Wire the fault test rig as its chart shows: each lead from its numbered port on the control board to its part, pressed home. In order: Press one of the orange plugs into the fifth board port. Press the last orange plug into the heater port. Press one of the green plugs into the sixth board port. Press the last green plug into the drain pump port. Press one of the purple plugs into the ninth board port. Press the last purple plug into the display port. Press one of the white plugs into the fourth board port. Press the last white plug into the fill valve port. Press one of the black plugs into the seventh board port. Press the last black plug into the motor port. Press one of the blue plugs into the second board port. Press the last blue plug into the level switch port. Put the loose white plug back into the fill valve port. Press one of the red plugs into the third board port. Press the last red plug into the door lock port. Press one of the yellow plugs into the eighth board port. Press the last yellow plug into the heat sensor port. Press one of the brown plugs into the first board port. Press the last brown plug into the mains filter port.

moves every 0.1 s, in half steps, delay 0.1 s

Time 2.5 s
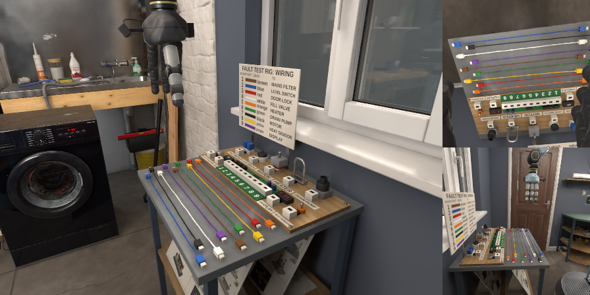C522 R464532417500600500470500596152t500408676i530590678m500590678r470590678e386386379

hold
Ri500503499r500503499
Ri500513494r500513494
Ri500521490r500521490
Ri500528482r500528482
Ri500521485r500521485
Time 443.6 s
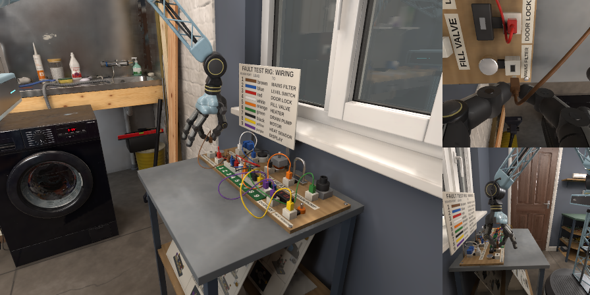C522 R484594504489599511410495457005t500483675i530595676m500511677r470595676e417442472

R498512499501498498500e503506500
Re498498499
hold
hold
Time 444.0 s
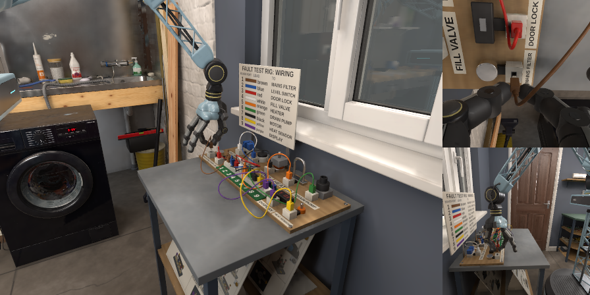C522 R484596504490599511411496455005t500483675i530595676m500511677r470595676e417442472

hold
R499504502
R500508503
R500512503
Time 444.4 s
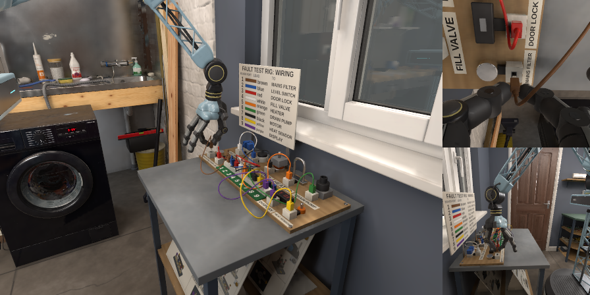C522 R484597505490599511411496455005t500483675i530595676m500511677r470595676e417443472

R500514500
R501514498
R501514498
R500510500
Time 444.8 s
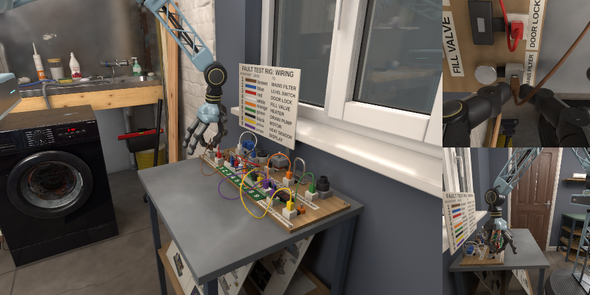C522 R484600505490599511411496455005t500483675i530595676m500511677r470595676e418445472

R500508500
hold
hold
R500512500
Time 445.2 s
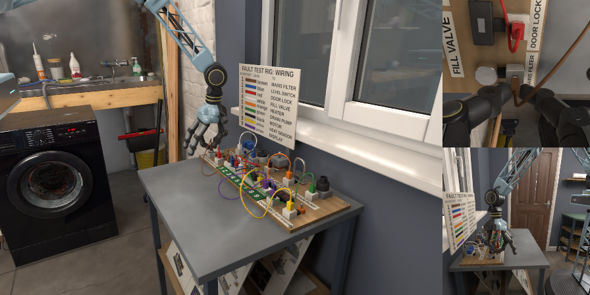C522 R484600505490599511411496455005t500483675i530595676m500511677r470595676e418445472

R500518500
R501522498
R500522497
hold
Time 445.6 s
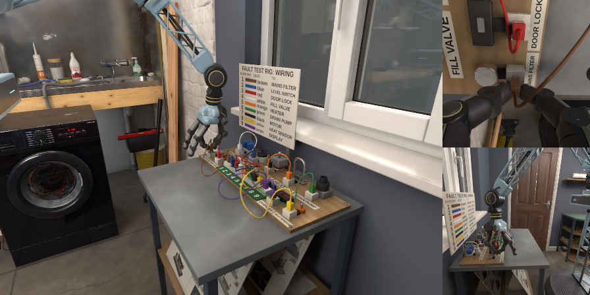C522 R484602505490599511411496455005t500483675i530595676m500511677r470595676e419447473

hold
R500514500
hold
R500510500
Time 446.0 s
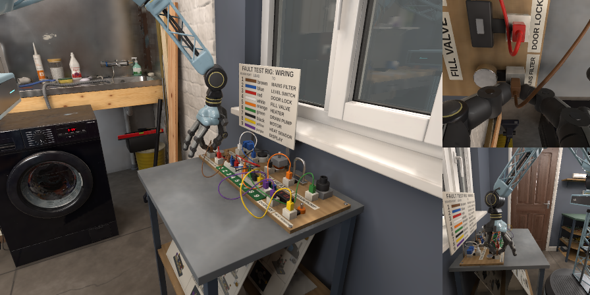C522 R484602505490599511411496455005t500483674i530595676m500512677r470595676e419447473

R500502500
R500498500t500512495m500481491
R500498500t500502499m500496499
Rt500500499m500501500
Rt500499500
hold
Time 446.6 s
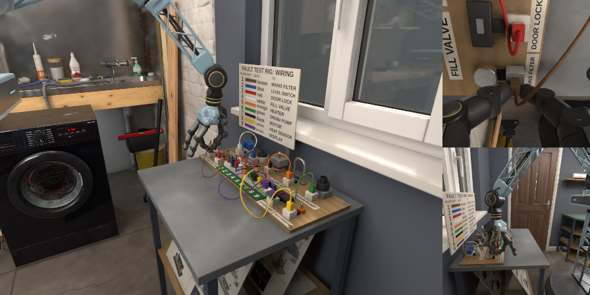C522 R484601505490599511411496455010t500481675i530595676m500514677r470595676e419446473

Rt500499500m500500499
Rt500496500m500503500
Rt500493500i500514493m500508500r500513493
Ri500517491m500509500r500520489
Rt500497501i500521487m500506501
R501490498t500500501i500515489m500502501r500515490
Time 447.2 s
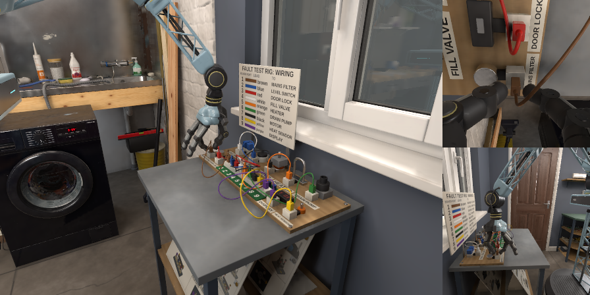C522 R484601505490599511411496455022t500475675i530607670m500521677r470609669e419446473

R502466497i500513490r500512491
R504436495i500509493r500510492
R505408494i500506495
R506394492499504502500t500497500m500503500e472432477
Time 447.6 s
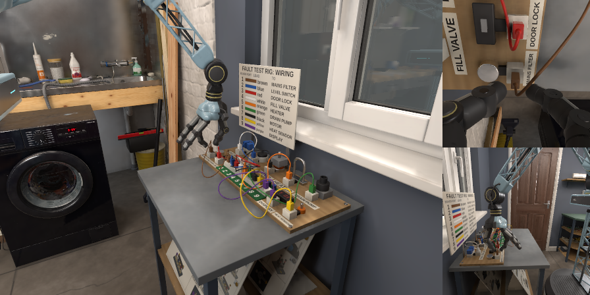C522 R484592504490599511411496455023t500476676i530623659m500522678r470623659e415438471

R505394484499510502500t500494500m500506500e472430471
R505406474500518500500t500490500i500501499m500509500
R504428461501528498500t500488500m500511500
R503448452501534498500t500488500m500512500
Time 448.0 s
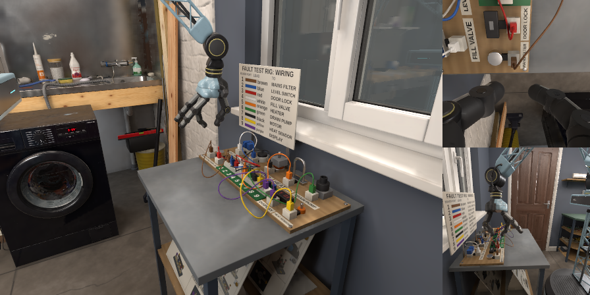C522 R485573501491599512408496462032t500471676i530624657m500527678r470624657e410427466

R504462448501538498500t500487500m500512500
R504466448503540500500t500487500m500512500
R504466448504540498500t500487500m500512500
R503466450502538497500t500487500m500512500
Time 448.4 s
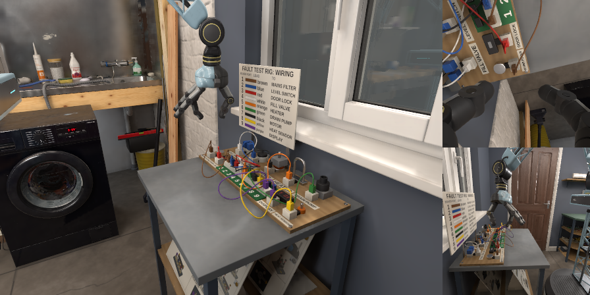C522 R486563489497599516400498492063t500456676i530624657m500542678r470624657e405415459

R503466450501538498500t500488500m500511500
R503468450501538498500
R505468449501538498500
R503466450502538497500
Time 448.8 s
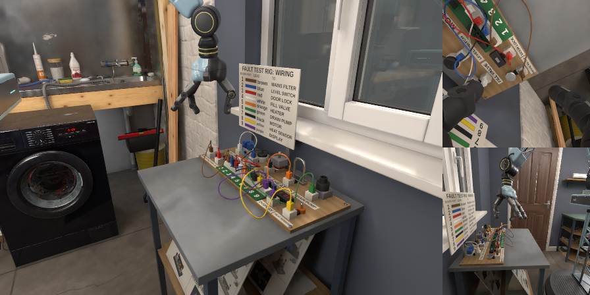C522 R487556479503598518402500520087t500444676i530624657m500554678r470624657e400408455

R501466451502538497500
R503466450501538498500
R504466451501538498500
R504466451501538498500
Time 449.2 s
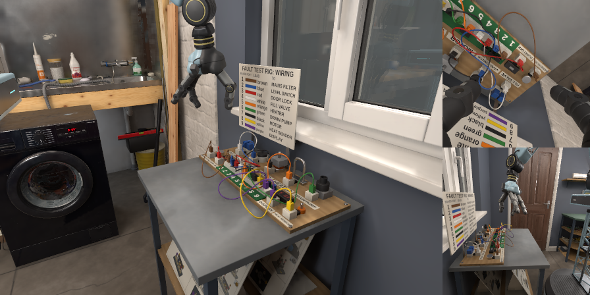C522 R488550469509598518410500544089t500442676i530624657m500555678r470624657e396404452

R503466450502540497500
R503468450502540497500
R504468451501538498500e478480486
R506466452501538498500e477482488
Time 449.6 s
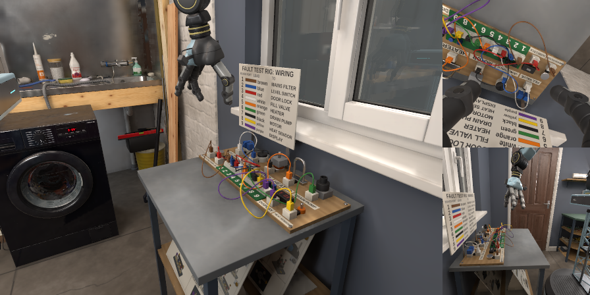C522 R489542457517597516429501570089t500442676i530624657m500555678r470624657e390398448

R504466451502538497500e473484492
R502470454502534497500e474490498
R502476467501528498500e480494500
R504484478500518500500
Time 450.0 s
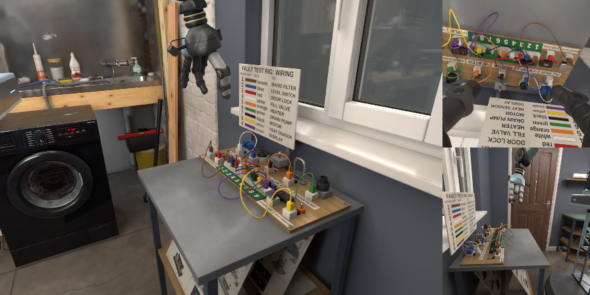C522 R489535448522597513450500586089t500442676i530624657m500555678r470624657e385395446

R503494490500508500500
R501498496
hold
R500500500
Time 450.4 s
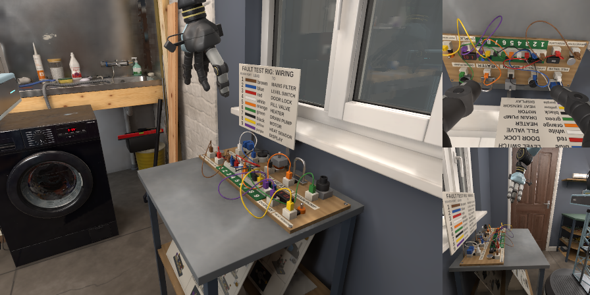C522 R490534446523597512455499589089t500442676i530624657m500555678r470624657e384395446

hold
hold
hold
hold
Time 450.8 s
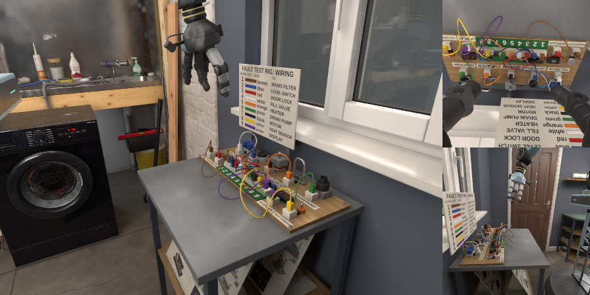C522 R490534446523597512455500589089t500442676i530624657m500555678r470624657e384395447

hold
hold
hold
hold
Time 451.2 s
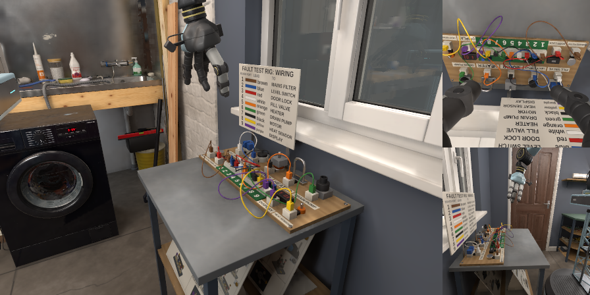C522 R490534446523597512455500589089t500442676i530624657m500555678r470624657e384395447

done
